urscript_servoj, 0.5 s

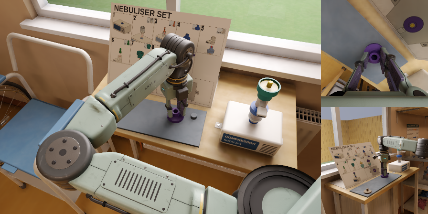R joints -40 96 82 119 -99 -94 113, 623 -143 40, 0 0 -100, -22 -97 0, 29. Torso joints 616. Camera 251 179 647, 53 -37 -77, -61 -79 -4
servoj([-0.6955, 1.6734, 1.4368, 2.0697, -1.7247, -1.6431, 1.9805])
rq_move(193)
set_torso([0.616])

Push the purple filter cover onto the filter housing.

rq_move(255)
